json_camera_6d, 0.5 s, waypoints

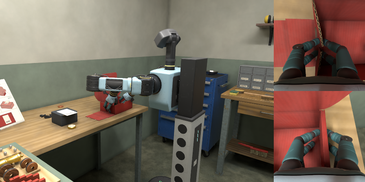R -123 98 1703, -58 57 59, 60 -19 78, 6, tips 19 -4 129, 19 18 130, -19 18 130, -19 -20 129. L -206 141 1534, -28 84 46, 58 -23 78, 0, tips 18 10 130, 19 -5 130, -19 -9 127, -19 5 128. Base. Camera 508, 2 -97 -22
{"right": {"position": [-0.123, 0.098, 1.703], "rotation": [-0.551, -0.802, 0.229, 0.600, -0.191, 0.777], "gripper": 0.006, "thumb": [0.019, -0.004, 0.129], "index": [0.019, 0.018, 0.130], "middle": [-0.019, 0.018, 0.130], "ring": [-0.019, -0.020, 0.129]}, "left": {"position": [-0.206, 0.141, 1.534], "rotation": [-0.769, -0.482, 0.421, 0.575, -0.233, 0.784], "gripper": 0.000, "thumb": [0.018, 0.010, 0.130], "index": [0.019, -0.005, 0.130], "middle": [-0.019, -0.009, 0.127], "ring": [-0.019, 0.005, 0.128]}, "base": [0.000, 0.000, 0.000]}

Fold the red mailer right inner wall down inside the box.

{"right": {"position": [-0.124, 0.103, 1.708], "rotation": [-0.539, -0.815, 0.212, 0.576, -0.174, 0.799], "gripper": 0.000, "thumb": [0.019, 0.017, 0.115], "index": [0.019, -0.019, 0.108], "middle": [-0.019, -0.018, 0.108], "ring": [-0.019, 0.009, 0.115]}, "left": {"position": [-0.209, 0.145, 1.537], "rotation": [-0.770, -0.477, 0.423, 0.573, -0.229, 0.787], "gripper": 0.043, "thumb": [0.018, 0.032, 0.131], "index": [0.019, -0.033, 0.130], "middle": [-0.019, -0.039, 0.130], "ring": [-0.019, 0.033, 0.130]}, "base": [0.000, 0.000, 0.000]}
